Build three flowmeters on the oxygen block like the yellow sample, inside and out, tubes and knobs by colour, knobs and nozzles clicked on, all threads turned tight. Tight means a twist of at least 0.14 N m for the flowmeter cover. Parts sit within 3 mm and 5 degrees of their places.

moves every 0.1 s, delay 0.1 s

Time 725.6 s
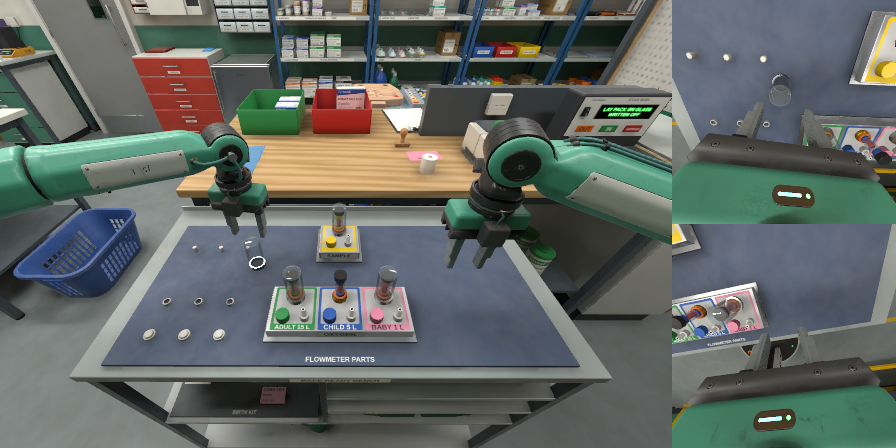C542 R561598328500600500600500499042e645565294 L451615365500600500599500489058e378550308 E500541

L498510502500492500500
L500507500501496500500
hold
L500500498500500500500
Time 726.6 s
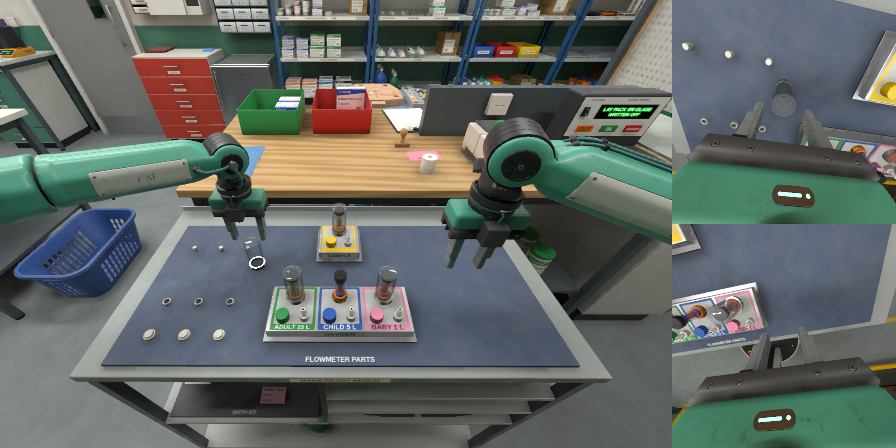C541 R561598328500600500600500499042e645565294 L450620366500600500600500499058e378553309 E500541

L499526499
L500522499
L500514499
L500506499
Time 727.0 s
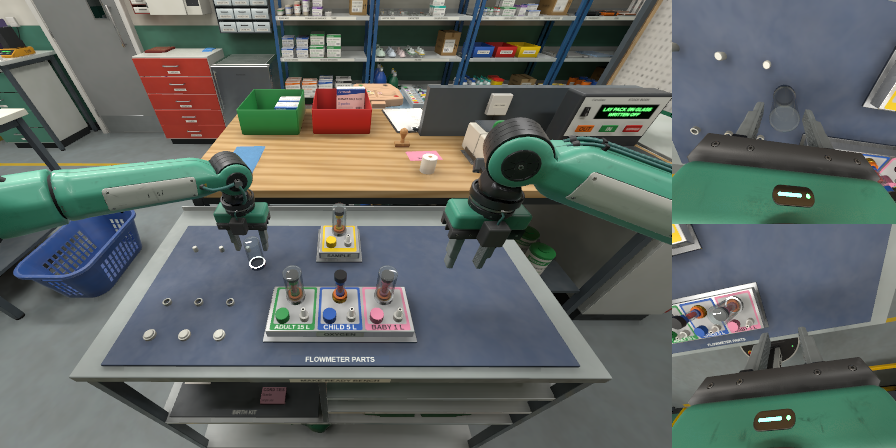C542 R561598328500600500600500499042e645565294 L450630366500600500600500499058e379558309 E500541

L500501499
hold
hold
L500499499500500500477
hold
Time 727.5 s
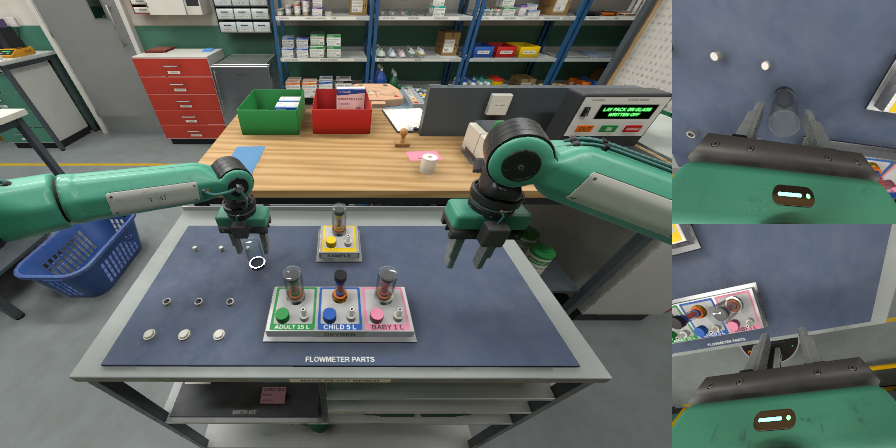C541 R561598328500600500600500499042e645565294 L450632366500600500600500499058e379559309 E500541

hold
hold
L500498499500499500500
L500495499500499500494e502495501
L500490499500496500500
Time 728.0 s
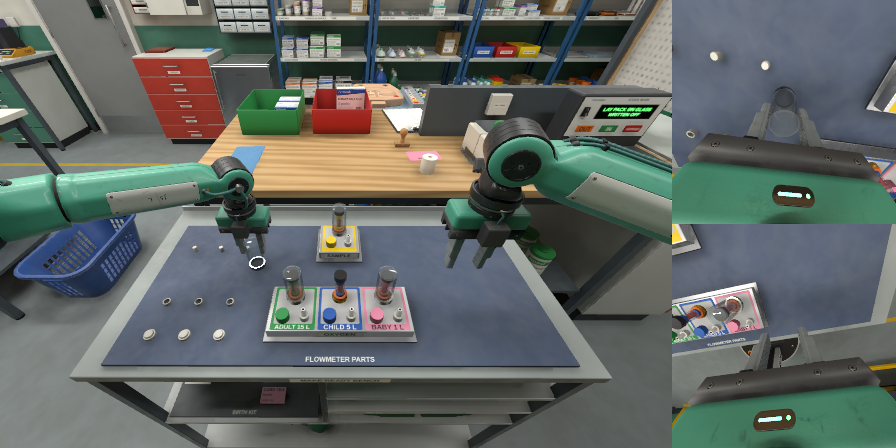C541 R561598328500600500600500499042e645565294 L450632366500600500600500500040e379559309 E500541

L500485499500492500500
L501479498500489500500
L503473497501487499500
L506470495500486500500
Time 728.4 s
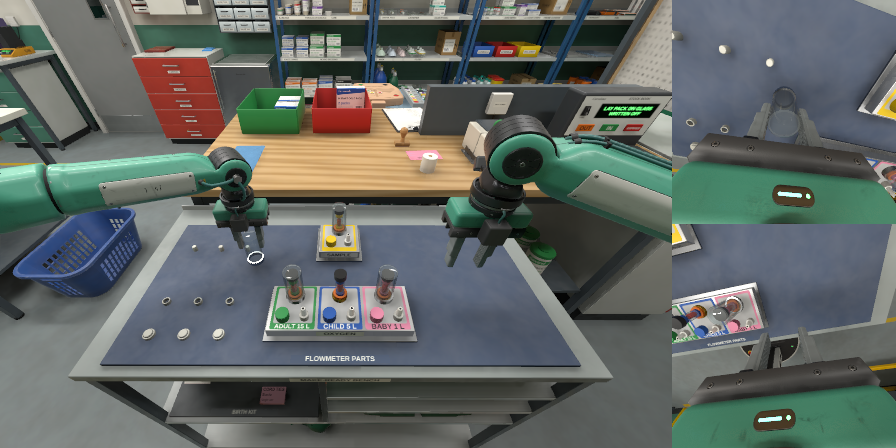C542 R561597328500600500600500499042e645565294 L450626366500600500599500510040e379555309 E500541

L510470493500485500500
L514472491500484500500
L517474490500483500500
L520477488500483500500
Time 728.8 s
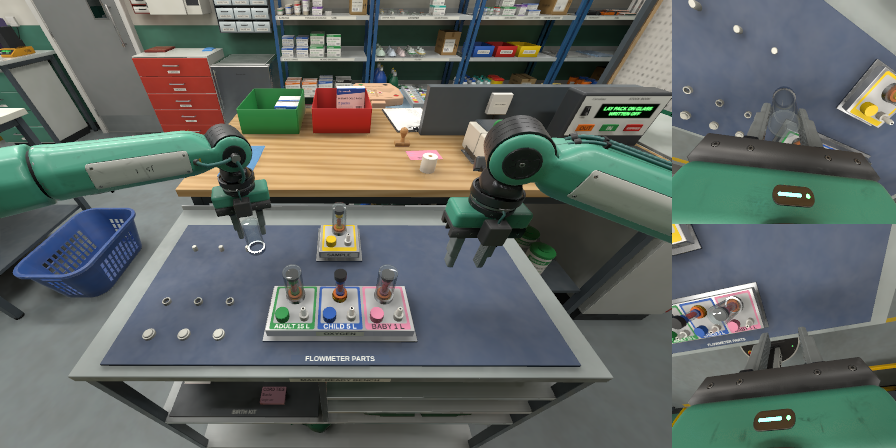C542 R561598328500600500600500499042e645565294 L454613364500600500595500533040e380549309 E500541

L522479487500483500500e511486506
L524482485500482500500e513486507
L525484485500482499500e514487507
L526487485500482499500
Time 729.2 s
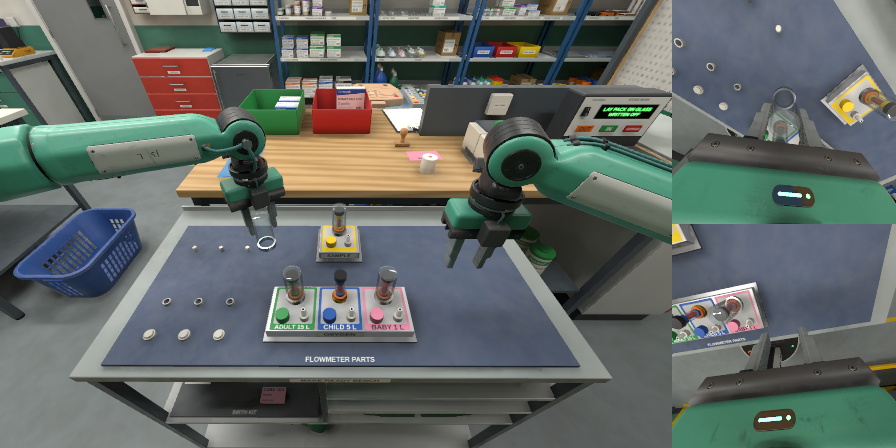C541 R561598328500600500600500499042e645565294 L464605359499600500583500556040e384544311 E500541

L527489484500481500500
L527490484500481500500
L527490484500481499500
L527490484500482499500
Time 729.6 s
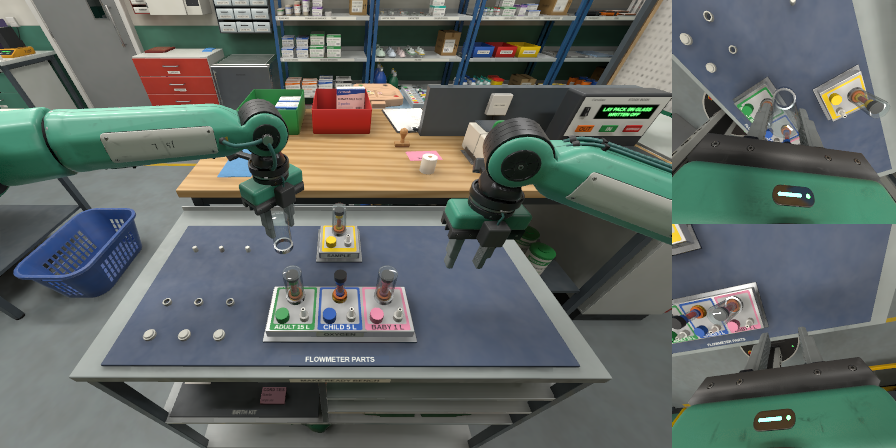C542 R561598328500600500600500499042e645565294 L477600352500600500561500579040e393538315 E500541

L527491483500482500500
L527491483500482500500
L527491484500482500500
L527490485500482499500e522486505
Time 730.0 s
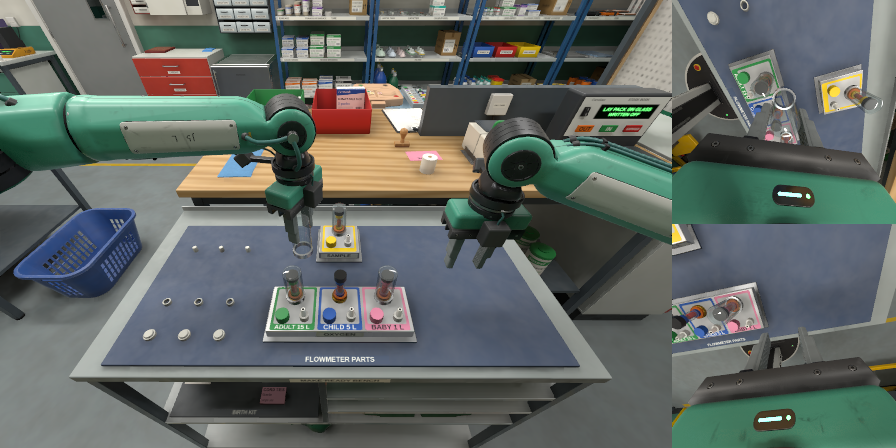C541 R561598328500600500600500499042e645565294 L487597346500600500541500591040e399535318 E500541

L526490484500483499500e522486504
L524492485500484499500
L521494487500484500500
L517498489500485500500
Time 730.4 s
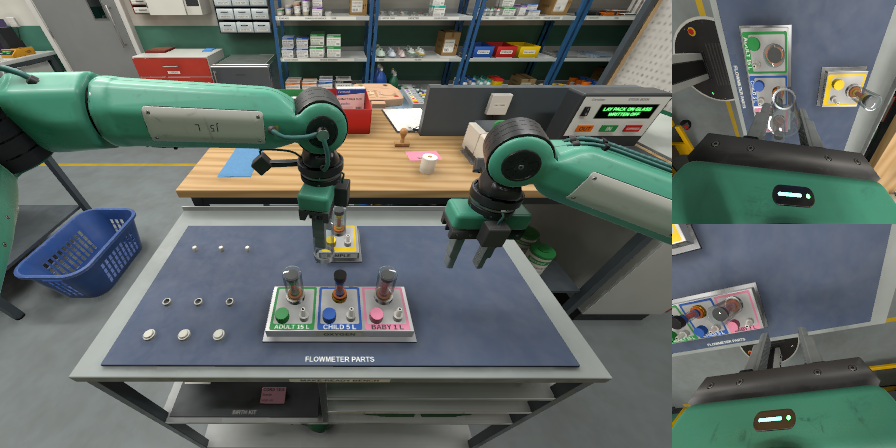C541 R561598328500600500600500499042e645565294 L499593340500600500516500599040e409529320 E500541

L513504491500486500500
L508509494500488499500
L503512497500489499500
L500511498500492500500
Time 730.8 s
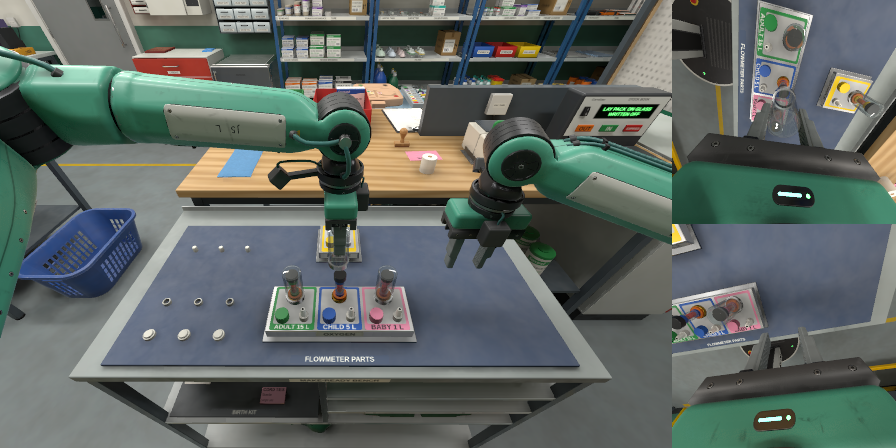C541 R561598328500600500600500499042e645565294 L505595336500600500495500600040e414528321 E500541

L500507499501496500500
L500503499
hold
hold
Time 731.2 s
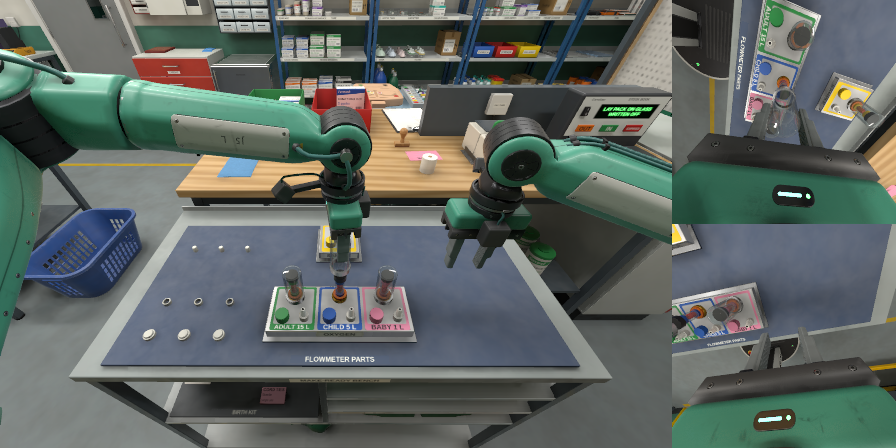C541 R561598328500600500600500499042e645565294 L506598336500600500487500599040e415529322 E500541

hold
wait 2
L499505499
L499510499
L499512499
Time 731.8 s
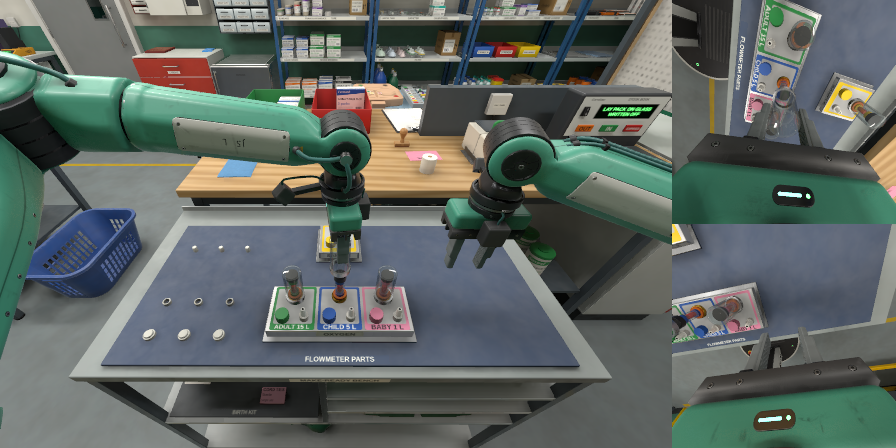C541 R561598328500600500600500499042e645565294 L505600336500600500487500599040e415529322 E500541

L500512499
L500517499
L499523499
L499528499e503513505
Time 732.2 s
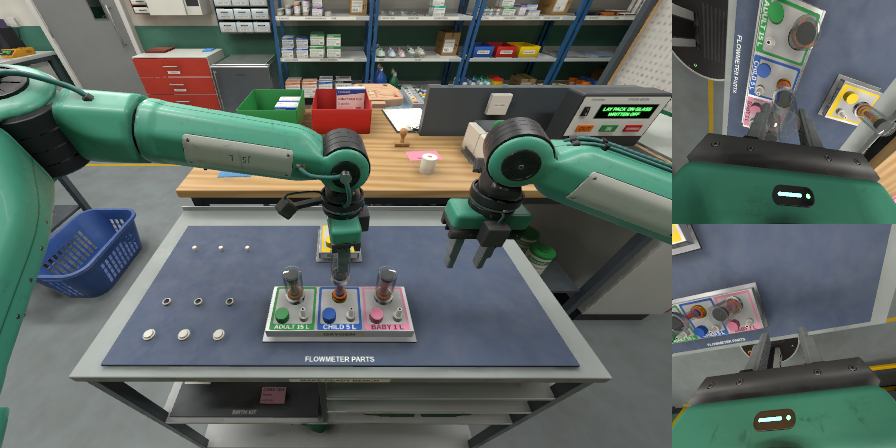C541 R561598328500600500600500499042e645565294 L506607336500600500487500599040e416532323 E500541

L499530499e503513505
L499525499
L499517499
L499511499
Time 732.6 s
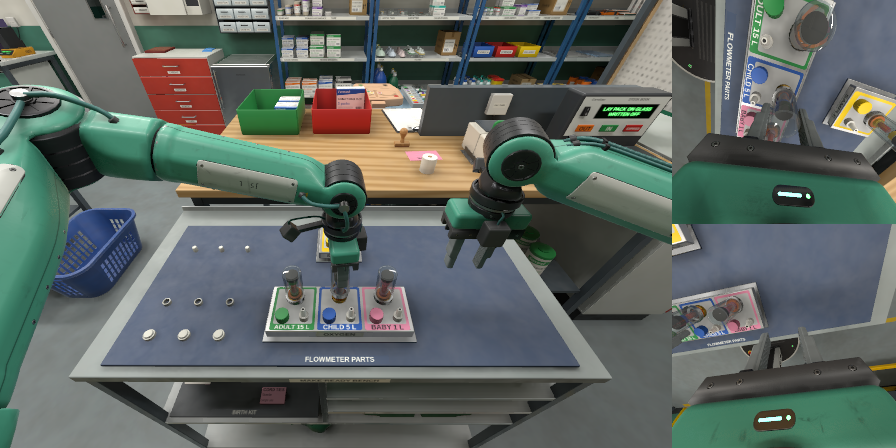C542 R561598328500600500600500499042e645565294 L505619336500600500487500599040e417538325 E500541

L499508499
L500504499500500500500
L500502499
hold
hold
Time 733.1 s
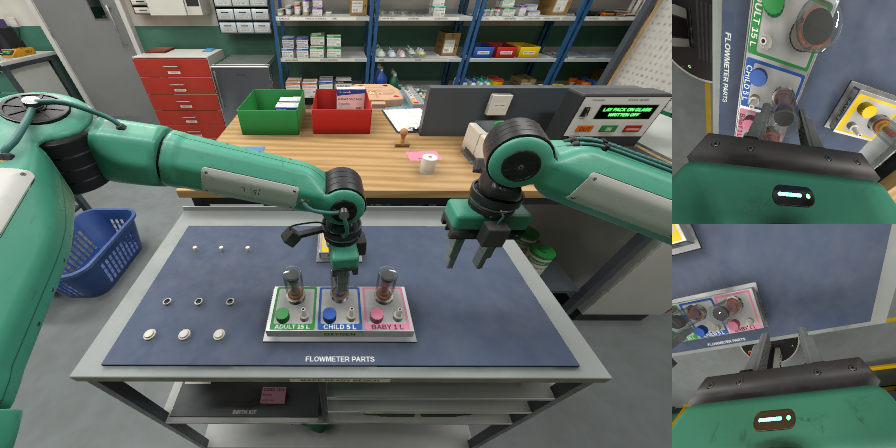C541 R561598328500600500600500499042e645565294 L505621336500600500487500599040e417540326 E500541

L500502499500521500500
L500502499500542500500
L500502499500550500500
L500502500500550500500e501508502
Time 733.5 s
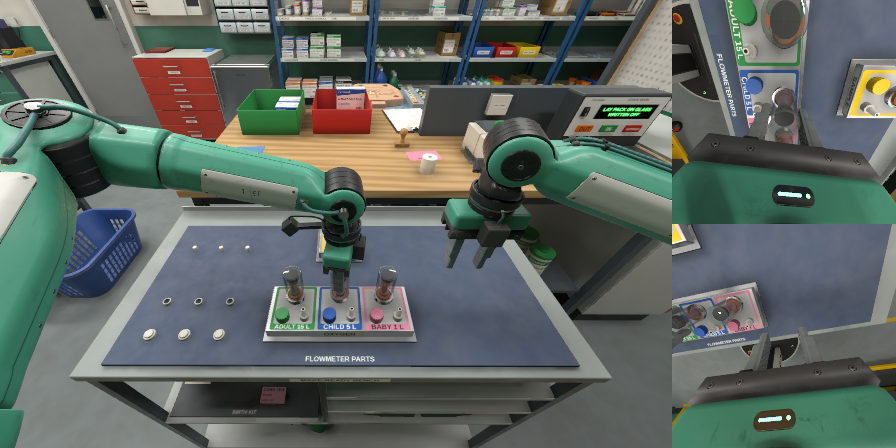C541 R561598328500600500600500499042e645565294 L505621336500600500526500597040e417542326 E500541

L500502500500551500500
L500502500501551500500
L500502500501551500500
L500502501501551500500e501506501
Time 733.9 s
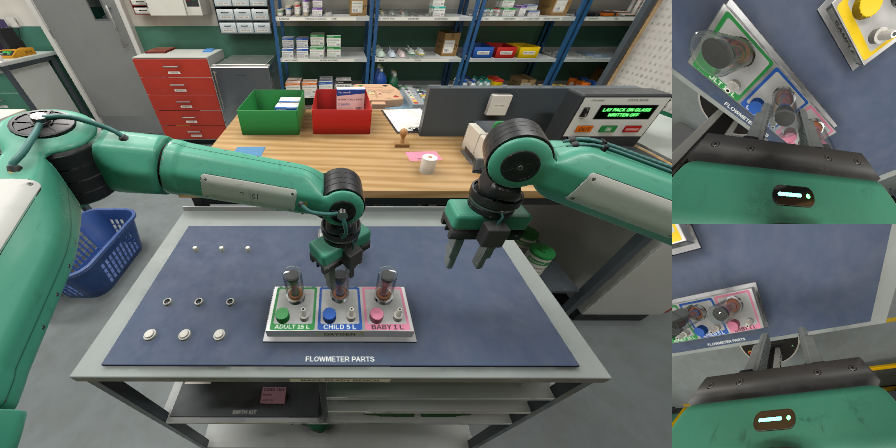C541 R561598328500600500600500499042e645565294 L505622336500600499585500553040e416545327 E500541

L500502501501551500500
L500502501501551500500
L501502501501551500500
L501502501501551500500
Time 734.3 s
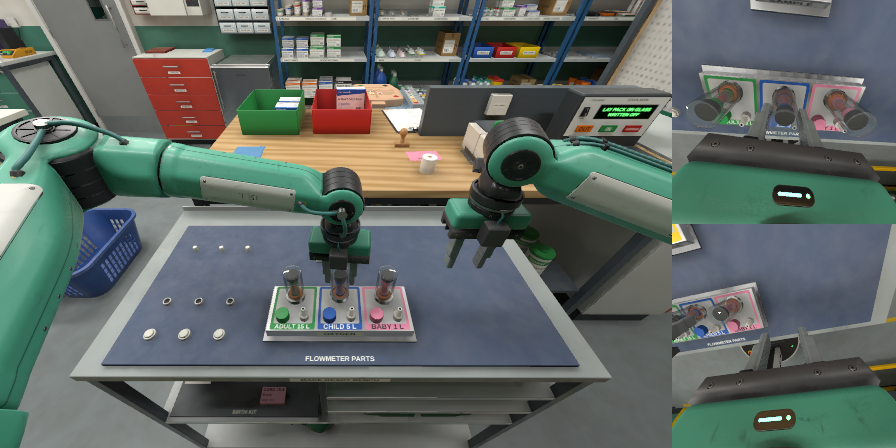C541 R561598328500600500600500499042e645565294 L505622336500600499598500481040e415547327 E500541

L501502501501551500500e501504501
L501502501501551500500
L501502501501551500500
L501502501501547500500
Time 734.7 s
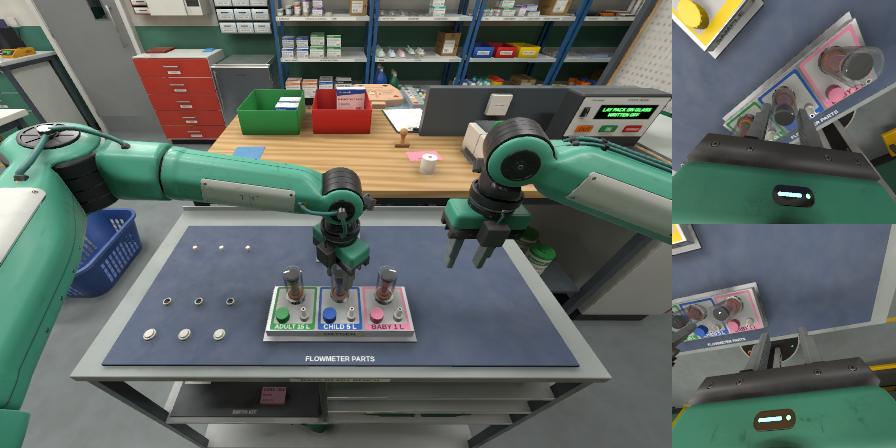C541 R561598328500600500600500499042e645565294 L505622336500600499559499419040e415549327 E500541

L502502501501530500500
hold
hold
L502502500501501500500
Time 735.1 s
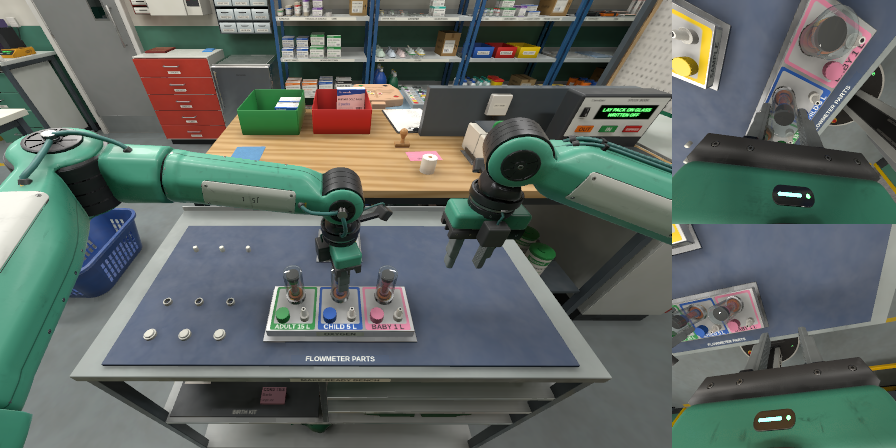C541 R561598328500600500600500499042e645565294 L505622336500600499527499404040e415551328 E500541

hold
hold
L500499499500500500500
hold
hold
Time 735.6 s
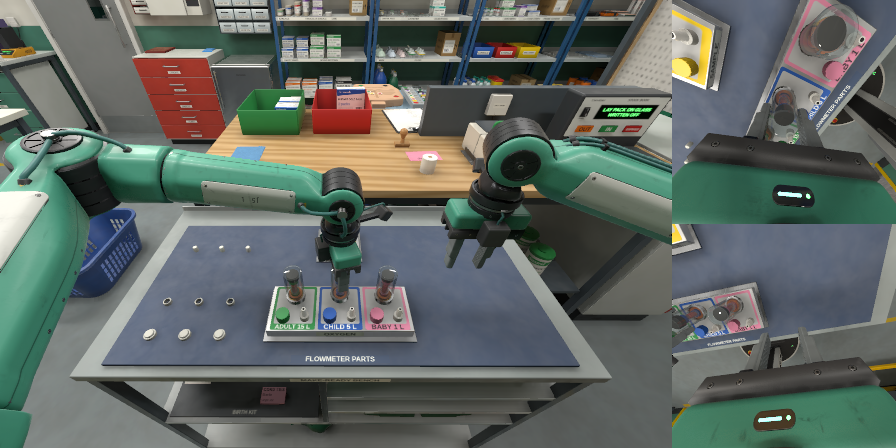C541 R561598328500600500600500499042e645565294 L505622336500600499527499404040e415551327 E500541

hold
L499499499
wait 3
L499499499500500500511
hold
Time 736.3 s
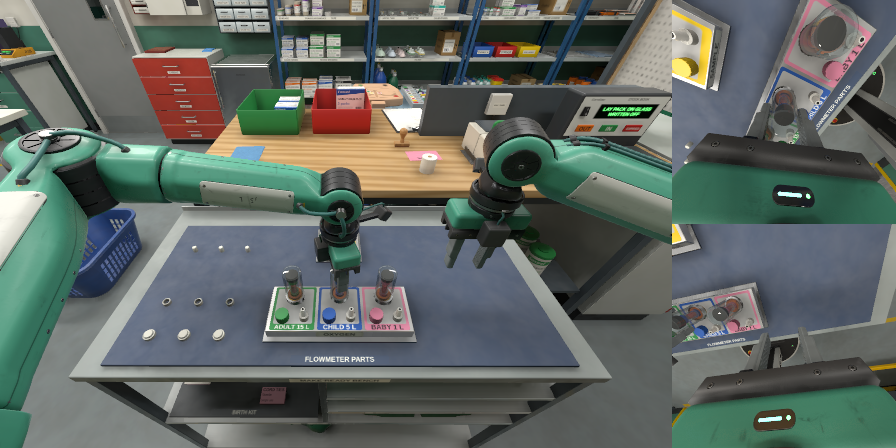C541 R561598328500600500600500499042e645565294 L505622336500600499527499404039e414551327 E500541

hold
hold
hold
L500500499501486500500
L501502500501463500500
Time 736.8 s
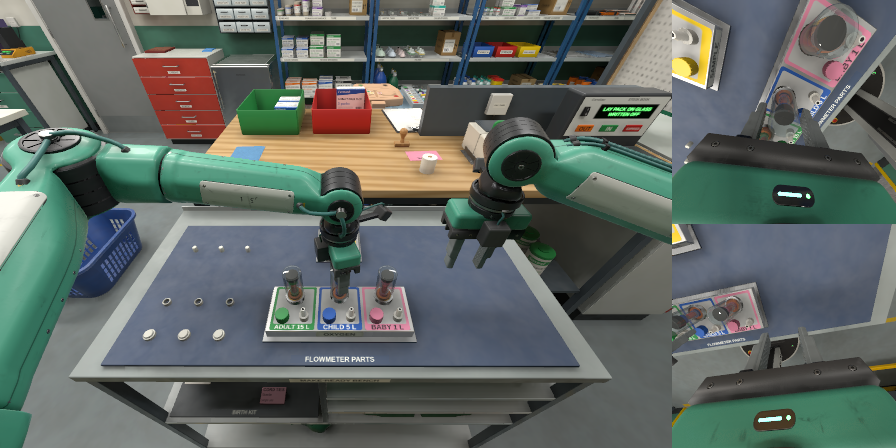C541 R561598328500600500600500499042e645565294 L505622336500600499527499404050e414550327 E500541

L501502500501449499500
L500500500500445499500e503497500
L499499499500444500500
L499499499500444500500
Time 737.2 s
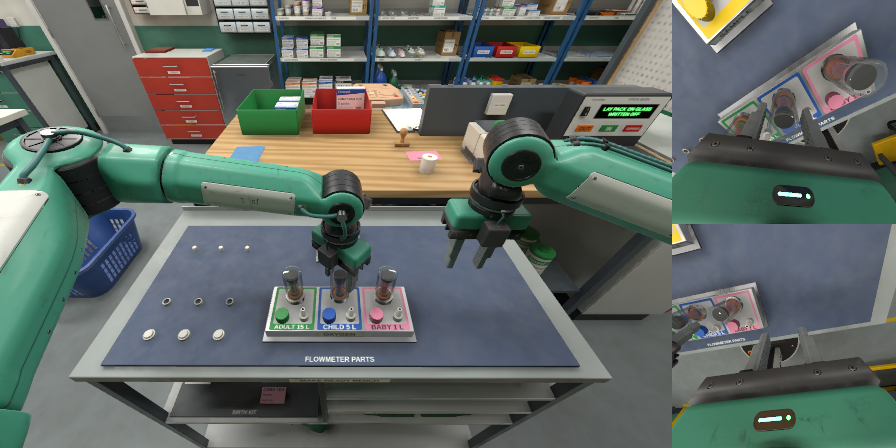C542 R561598328500600500600500499042e645565294 L505622336500600500580500440050e415550327 E500541

L499500498500444499500e500494499
L499499499500444499500
L499499499500444499500
L499500499500444500500
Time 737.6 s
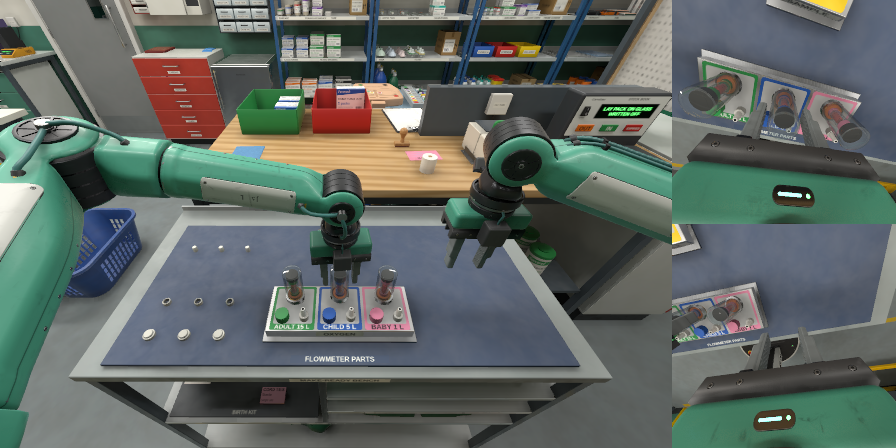C541 R561598328500600500600500499042e645565294 L505622336500600500598500519050e415546327 E500541

L499500499500444500500e503495500
L499499499500444499500
L499499499500444499500e501493499
L499499499500444500500
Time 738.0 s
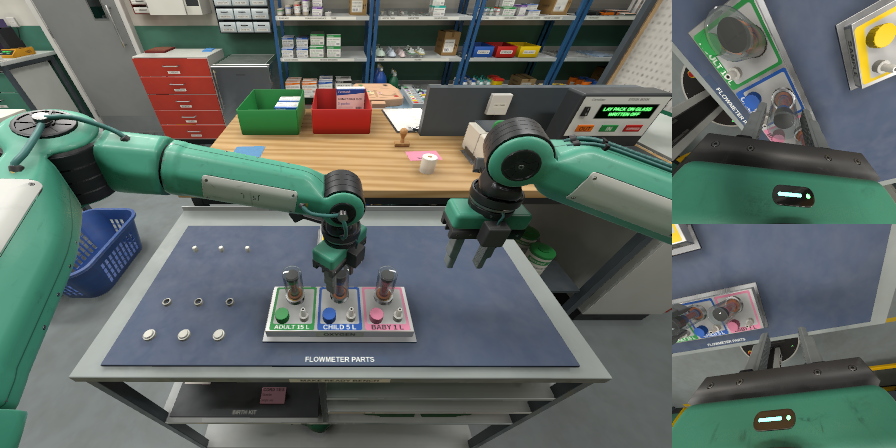C541 R561598328500600500600500499042e645565294 L505623336500600500551500586050e416545327 E500541

L499499499500444500500
L499499499500444499500e503494499
L499499499500444499500
L499499498500445500500
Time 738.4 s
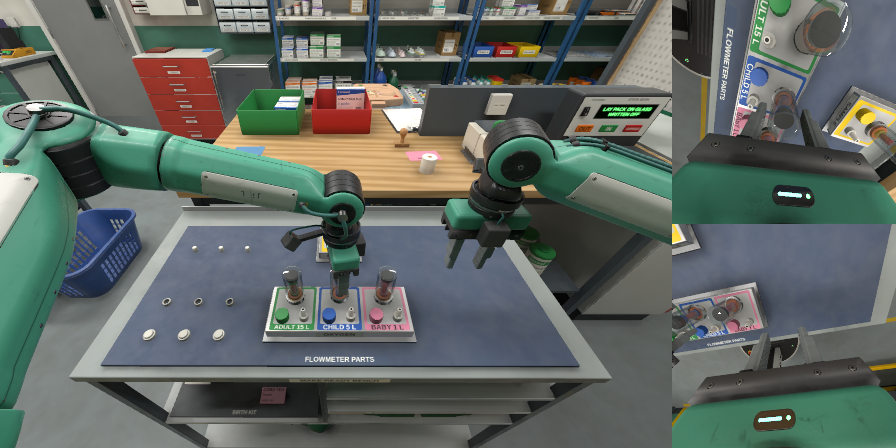C542 R561598328500600500600500499042e645565294 L505623336500600500471500596050e417541326 E500541

L500500498500445500500e505491499
L500499499500444500500
L499499499500444500500
L499499499500444500500
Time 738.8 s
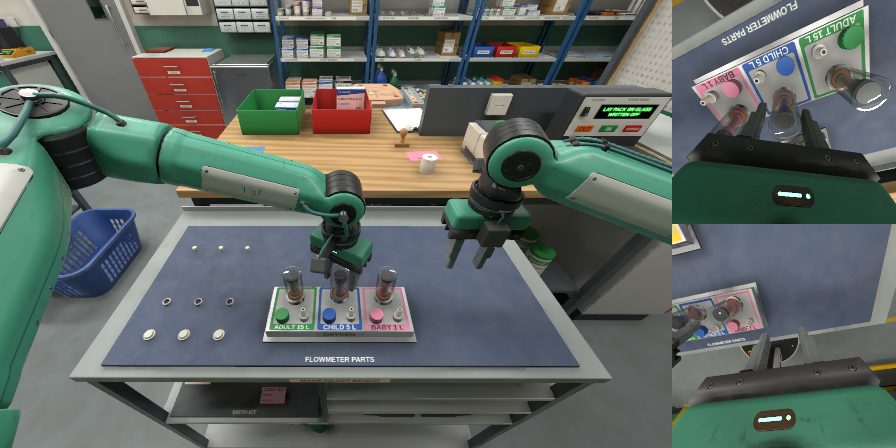C541 R561598328500600500600500499042e645565294 L505623336500600500410500543050e418537325 E500541

L499499499501444500500e506490498
L499499499501444500500
L499500498500444499500e505489497
L499499499500444499500
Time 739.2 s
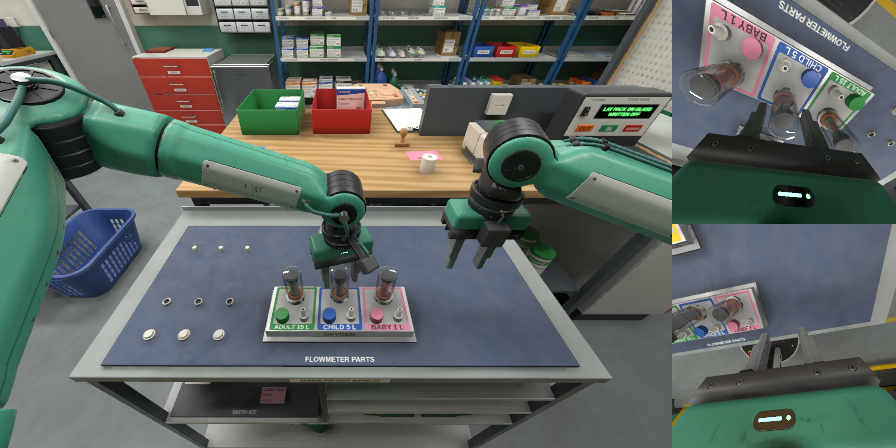C541 R561598328500600500600500499042e645565294 L505623336500600500407500462050e420533325 E500541

L499499499500445500500
L500499499500445500500
L500500499500459500500
L499499499500481500500
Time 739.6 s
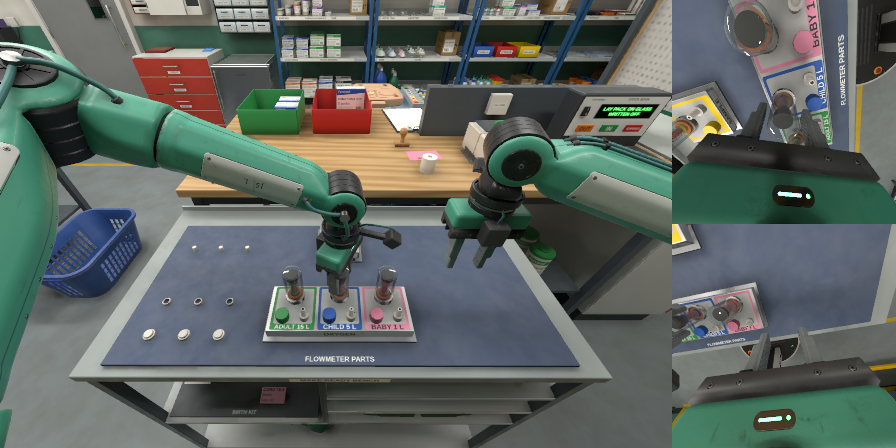C541 R561598328500600500600500499042e645565294 L505622336500600500465500406050e423527323 E500541

L499499499500495500500
hold
L499499499500501499485
L499499499500515500500e499503501
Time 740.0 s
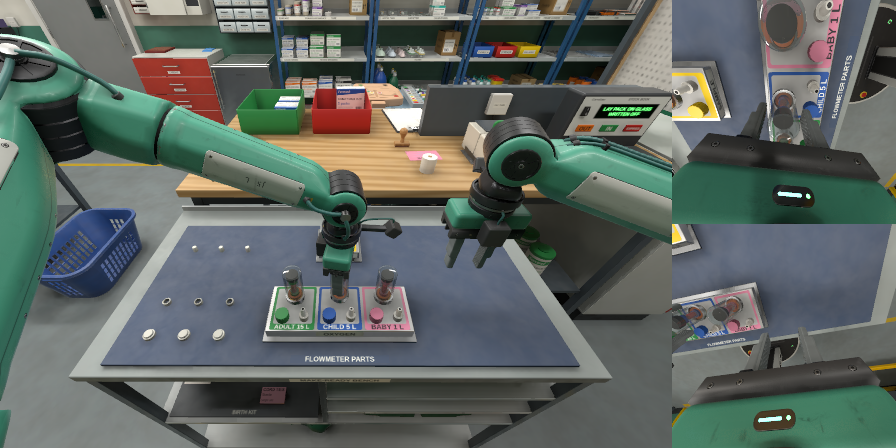C541 R561598328500600500600500499042e645565294 L505622336499600500482500402050e423526323 E500541

L499500499500536500500
L499500499500551500500
L499500499500555500500
L499500499500556500494
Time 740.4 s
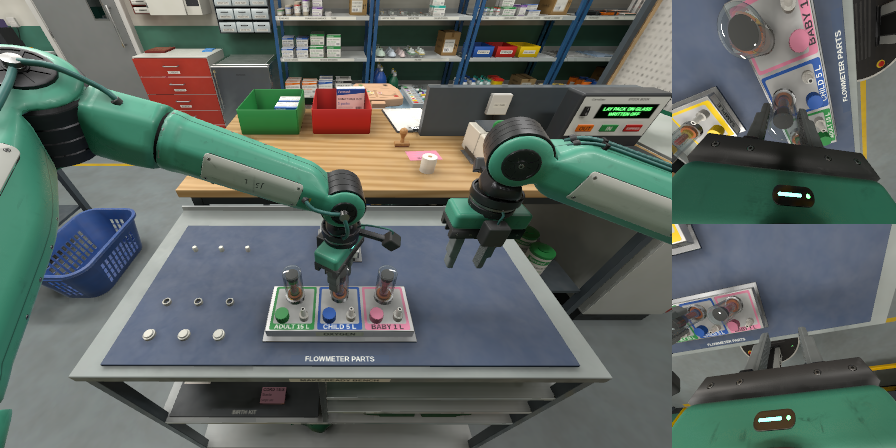C541 R561598328500600500600500499042e645565294 L505622336500600500441500419040e422529324 E500541

L499500500500556500500e496511503
L499499500500556500500
L500499500500555500500
L500499500500555500500
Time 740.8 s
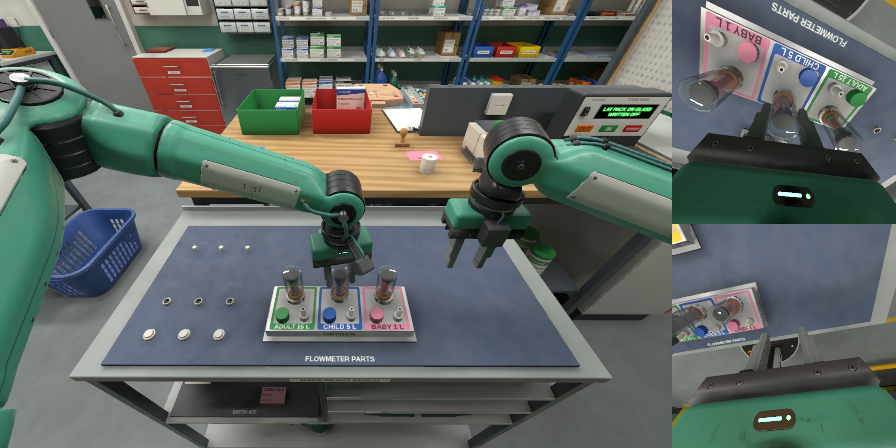C541 R561598328500600500600500499042e645565294 L505623336500600500401500490039e419534325 E500541

L500499500501556500500
L500499500501556500500
L501499500501555500500e500508502
L501499500501546500500
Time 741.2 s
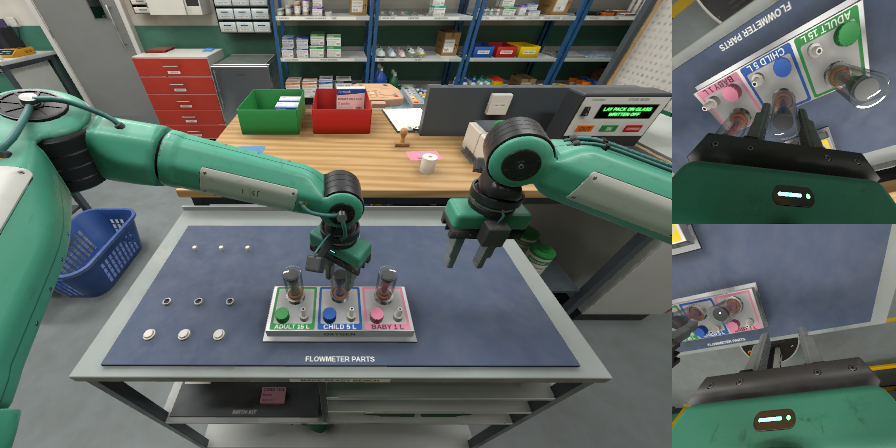C541 R561598328500600500600500499042e645565294 L505623336500600499425501566039e417540326 E500541

L501499500501531500500
L501499500501522500500
L501499500501519500500
L501499500501518500500
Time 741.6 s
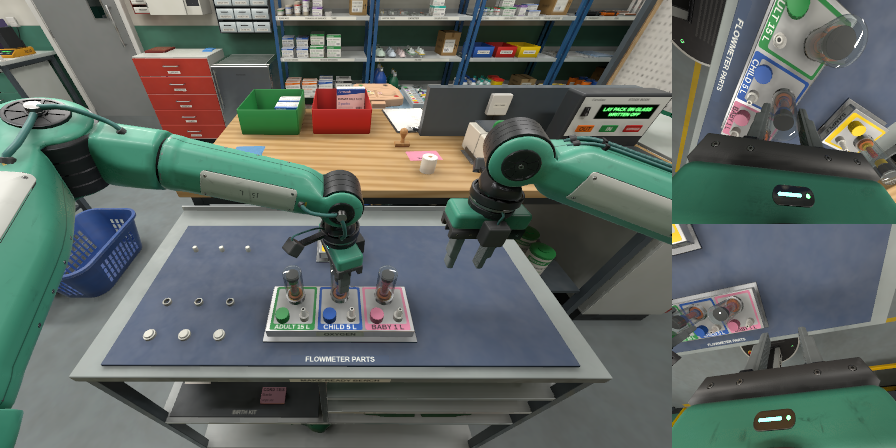C541 R561598328500600500600500499042e645565294 L505623336500600499472501596039e417542326 E500541

L501499500501518500500
L501499500501528500500
L501499499501543500500e501504501
L501499499501552500500
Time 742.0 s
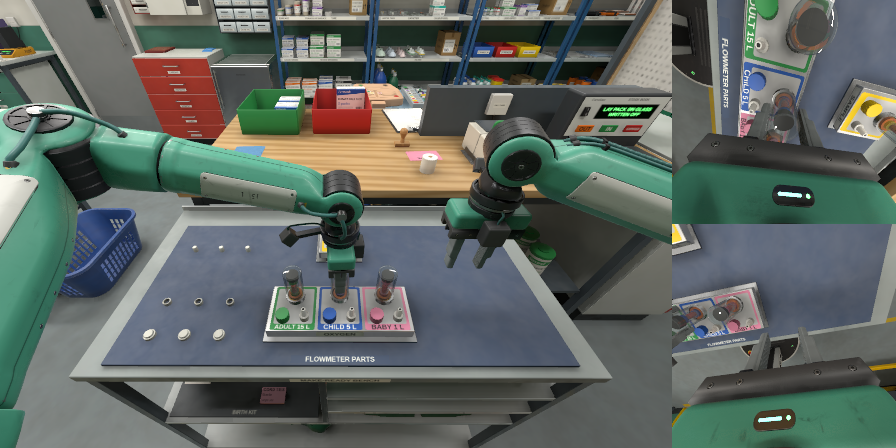C541 R561598328500600500600500499042e645565294 L505623336500600499501501600039e416543326 E500541

L501499499501555500500
L501499499501555500500
L501499499501555500500e500505501
L501499498501546500500
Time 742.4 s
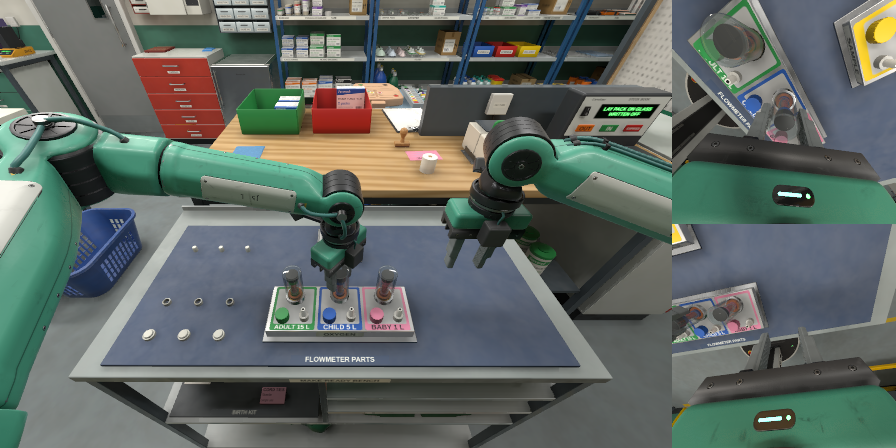C542 R561598328500600500600500499042e645565294 L505623336500600499572501570039e416546327 E500541

L501499498501532500500
L501499498501522500500
L500499498501519500500
L500499498501518500500
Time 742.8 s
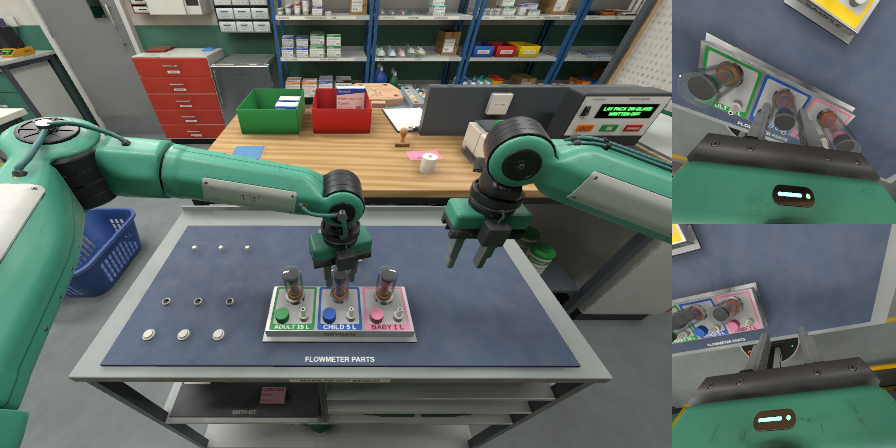C542 R561598327500600500600500499042e645565293 L505623336500600499597501524039e416547327 E500541

L500499498501518500500
L500499498501528500500
L500499498501543500500e501504501
L500499498501552500500
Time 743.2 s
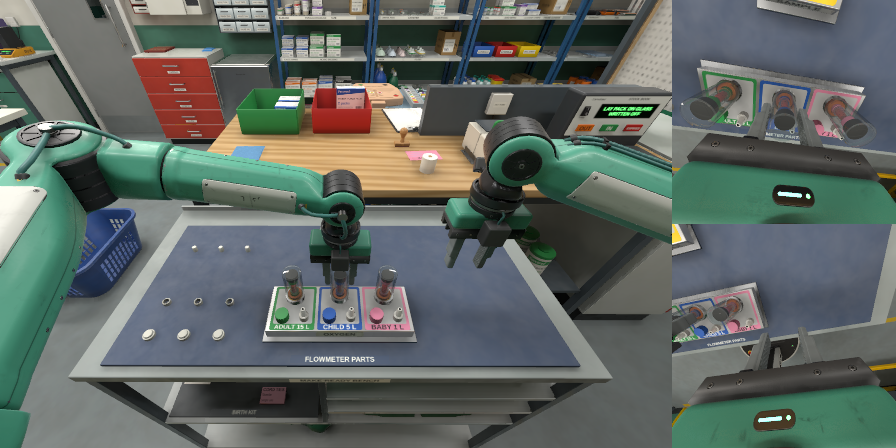C542 R561598327500600500600500499042e645565294 L505623336500600499600500491039e415549327 E500541

L499499498501555500500
L499499498501556500500e498503500
L499499498501556500500
L498499498501541500500
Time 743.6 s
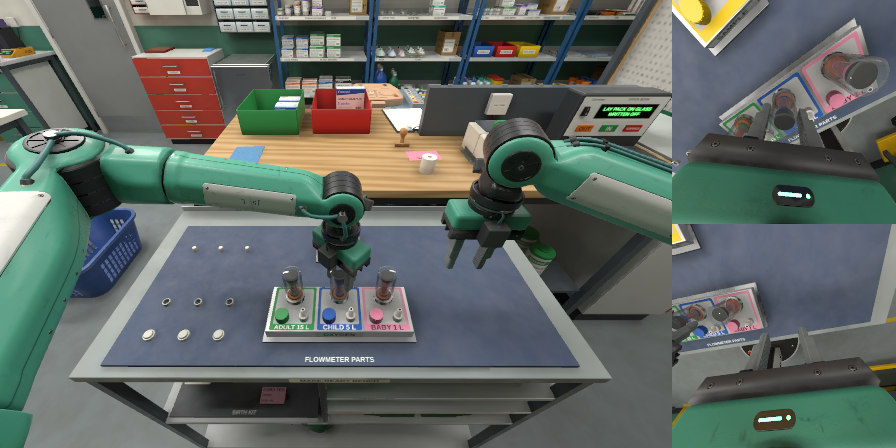C542 R561598327500600500600500499042e645565293 L505623336500600499563500423039e415550327 E500541

L498499499500519500500
hold
hold
L499499499500500500500
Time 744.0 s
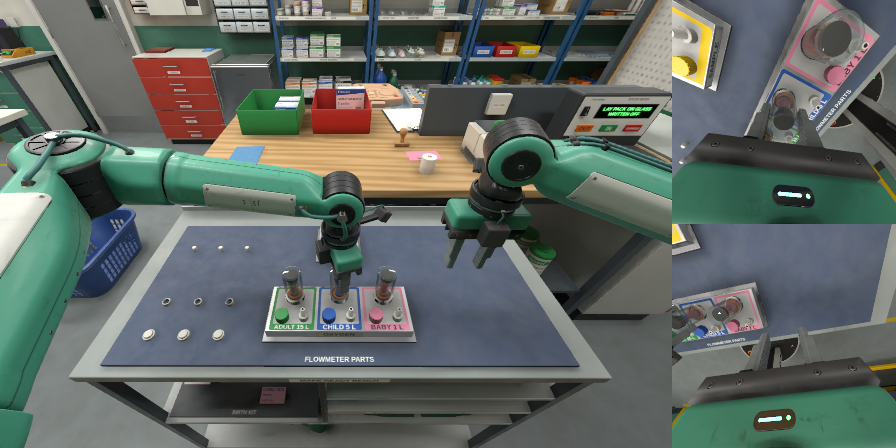C541 R561598328499600500600501499042e645565294 L505623336500600499530500405039e415551327 E500541

hold
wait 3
L499499499500500500511
hold
hold
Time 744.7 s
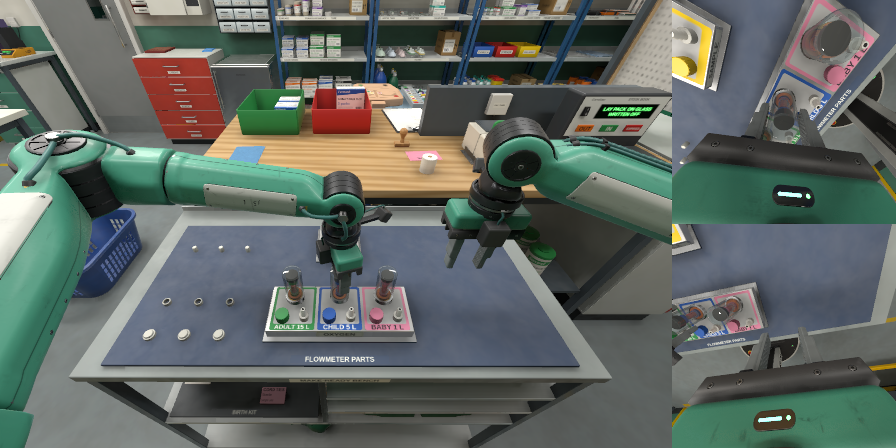C541 R561598328500600500600500499042e645565294 L505623336500600499530500404050e415551327 E500541

hold
L499499499500489500500
L499499499501467499500
L499499499501451499500
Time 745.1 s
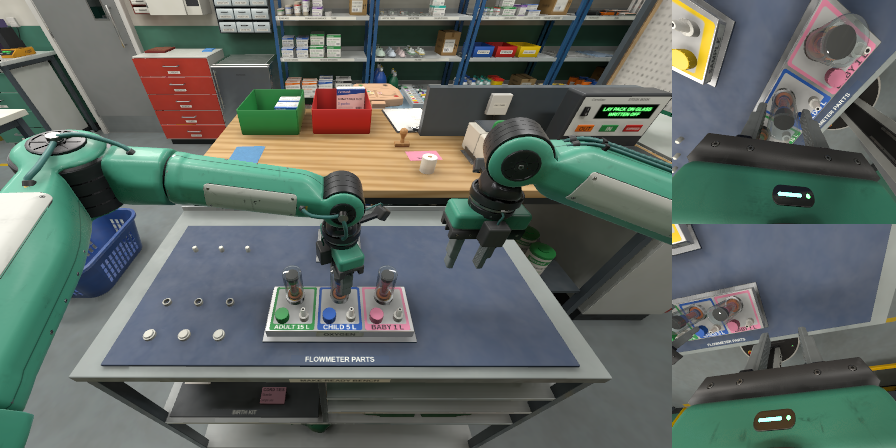C541 R561598328500600500600500499042e645565294 L505623336500600499542500409050e415551327 E500541

L499499499500445500500e502496500
L499499499499445500500
L499499499500445499500
L499499499500444499500e500494499
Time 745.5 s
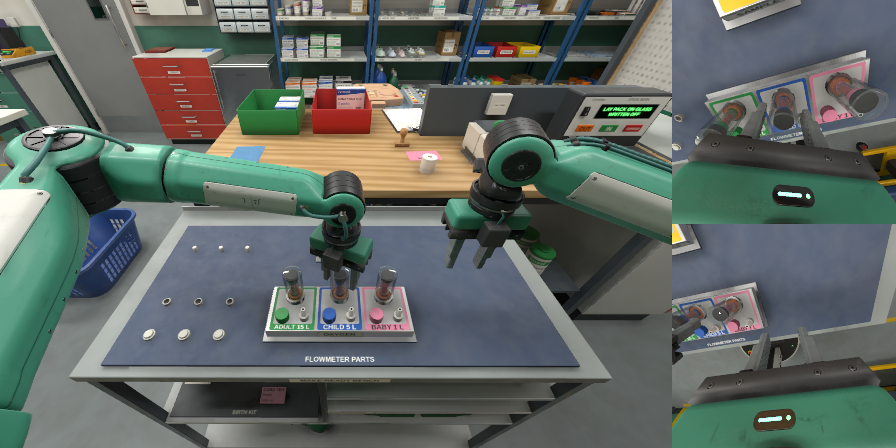C541 R561598328500600500600500499042e645565294 L505623336500600500594500467050e415550327 E500541

L499499499500444500500
L500499499500445500500
L499500499500445499500
L499499499500444499500e500494499
